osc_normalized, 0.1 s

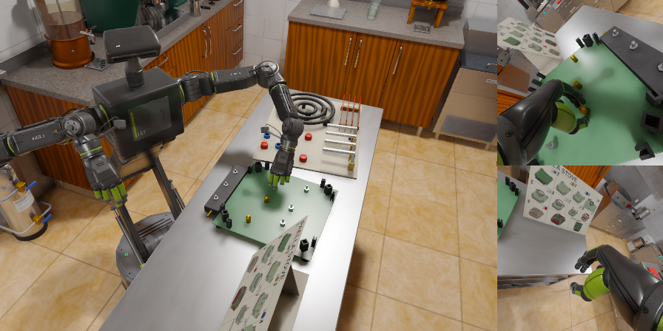R 439 -287 1166, 0 0 -100, 100 0 0, 28, tips 16 25 124, 24 69 125, 7 69 125, -10 41 66, -22 39 60. L 516 278 953, -1 1 -100, -49 87 1, 25, tips 15 -27 125, 24 -67 125, 6 -67 125, -10 -41 65, -22 -40 59. Base. Camera 1246 -494 1948, -57 49 -65, 63 77 3

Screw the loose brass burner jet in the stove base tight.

[0.000, 0.000, 0.000, 0.000, 0.000, 0.000, 0.42, 0.000, 0.000, 0.000, 0.000, 0.000, 0.000, 0.000, 0.000, 0.000, 0.000, 0.000, 0.000, 0.000, 0.000, 0.000, 0.000, -0.001, -0.003, -0.005, -0.002, 0.193, 0.48, 0.000, 0.000, 0.000, 0.000, 0.000, 0.000, 0.000, 0.000, 0.000, 0.000, 0.000, 0.000, 0.000, 0.000, 0.000, 0.000, 0.000, 0.000]
